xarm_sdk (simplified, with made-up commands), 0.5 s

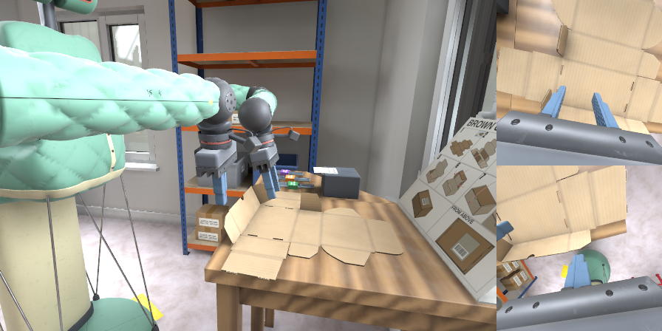R 609 -139 898, 1 14 -99, -4 -99 -14, 0. L 699 26 870, 26 -1 -97, -3 -100 0, 50. Base. Camera 802 -664 1110, -24 94 -24, 97 25 1
right.set_servo_cartesian([608.7, -138.7, 898.3, -172.2, -0.3, -2.2])
right.set_gripper_position(0)
left.set_servo_cartesian([699.2, 25.9, 869.7, -179.9, -15.2, -2.0])
left.set_gripper_position(385)
base.move(0.0, 0.0, 0.0)

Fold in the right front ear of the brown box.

right.set_servo_cartesian([577.0, -125.2, 836.6, -166.1, -0.1, -2.2])
right.set_gripper_position(6)
left.set_servo_cartesian([698.8, 24.9, 818.0, -179.9, -15.4, -2.1])
base.move(-0.1, -0.1, 0.0)
